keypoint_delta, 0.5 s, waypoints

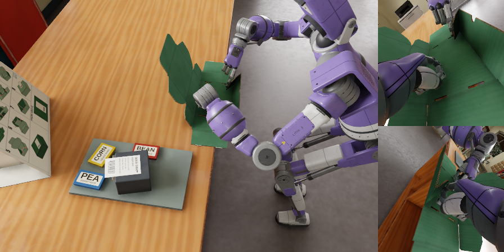R 190 956 1202, -27 96 4, -30 -5 -95, 0, tips 33 78 95, 29 110 121, 5 40 64, -10 37 59. L 86 982 1003, 0 100 6, 2 6 -100, 0, tips 33 -78 95, 29 -110 121, 5 -40 64, -10 -38 59. Base. Camera 1737, 1 73 68, 100 -2 0

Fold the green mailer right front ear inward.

R486492538501501501501501501t500500500i501501501m500500500r500500501 L500513503500499485500502485t500500500i496523505m500500500r500500500
